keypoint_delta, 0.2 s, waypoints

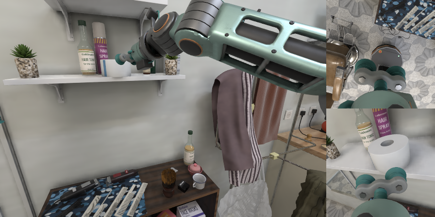R -113 -15 482, -70 25 67, 70 2 72, 40. L -404 127 298, 0 100 0, 94 0 34, 40. Camera 1496, 0 29 96, 100 0 0

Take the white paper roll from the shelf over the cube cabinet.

R499499503497485500495484501 L500500500
